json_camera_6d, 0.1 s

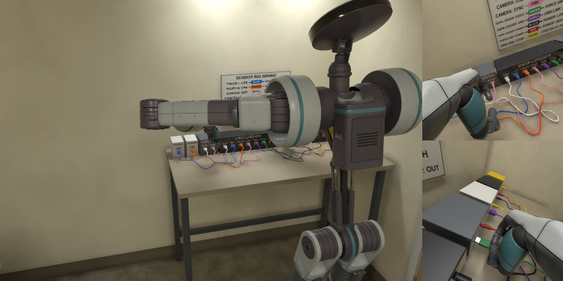R 465 19 2085, -11 84 53, 98 -1 22, 0, tips 25 46 134, 28 65 136, 9 56 80. L 32 32 1867, 26 87 41, 30 33 -89, 10, tips 24 -36 133, 26 -79 136, 9 -54 93. Base. Camera 817, -2 -93 -36
{"right": {"position": [0.465, 0.019, 2.085], "rotation": [-0.190, -0.536, 0.822, 0.976, -0.010, 0.219], "gripper": 0.000, "thumb": [0.025, 0.046, 0.134], "index": [0.028, 0.065, 0.136], "middle": [0.009, 0.056, 0.080]}, "left": {"position": [0.032, 0.032, 1.867], "rotation": [0.917, -0.360, 0.173, 0.299, 0.333, -0.894], "gripper": 0.010, "thumb": [0.024, -0.036, 0.133], "index": [0.026, -0.079, 0.136], "middle": [0.009, -0.054, 0.093]}, "base": [0.000, 0.000, 0.000]}

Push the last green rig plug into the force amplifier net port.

{"right": {"position": [0.463, 0.018, 2.088], "rotation": [-0.189, -0.537, 0.822, 0.976, -0.010, 0.218], "gripper": 0.000, "thumb": [0.025, 0.049, 0.132], "index": [0.028, 0.062, 0.134], "middle": [0.009, 0.056, 0.080]}, "left": {"position": [0.032, 0.032, 1.867], "rotation": [0.917, -0.360, 0.173, 0.299, 0.333, -0.894], "gripper": 0.010, "thumb": [0.024, -0.036, 0.133], "index": [0.026, -0.079, 0.136], "middle": [0.009, -0.054, 0.093]}, "base": [0.000, 0.000, 0.000]}
